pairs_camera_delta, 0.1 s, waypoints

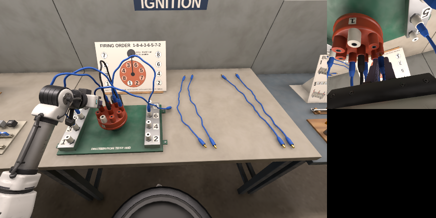R -296 -29 658, 8 3 100, -99 -10 8, 15. Base. Head -2 47. Camera 634, 0 -68 -73

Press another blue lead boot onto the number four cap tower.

position x=+0 y=+7 z=+8 rotation rx=-0.2 ry=+0.0 rz=+0.0 grip=-14 | base forward=+0 left=+0 turn_left=-0.1 | head pan=-0.7 tilt=-0.2
